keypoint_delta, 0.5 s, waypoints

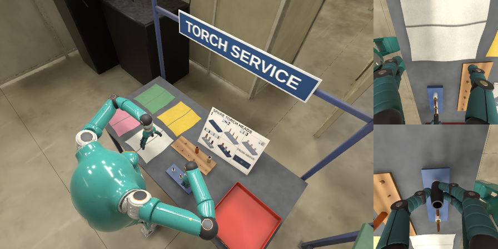R 17 1227 433, -3 100 2, -71 -1 -71, 16, tips 0 -17 145, 12 14 145, -12 20 147. L -238 1178 701, -1 100 -2, 77 1 64, 126, tips 0 75 145, 12 -74 147, -12 -74 147. Base. Camera 2166, 0 82 58, 100 0 0

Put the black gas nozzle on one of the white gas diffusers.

R498502503489500490510500511t500508497i500497499m500491497 L500500500 B500500500
